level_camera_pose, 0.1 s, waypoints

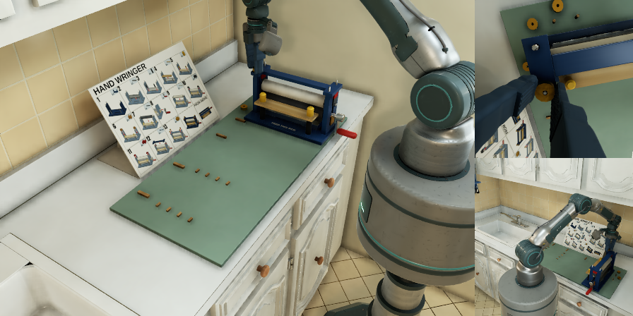R 59 654 1388, 3 100 -4, 49 -5 -87, 24. Base. Camera 852, -1 60 80, 100 2 0
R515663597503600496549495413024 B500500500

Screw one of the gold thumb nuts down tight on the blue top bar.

R513663597499600495480495402020
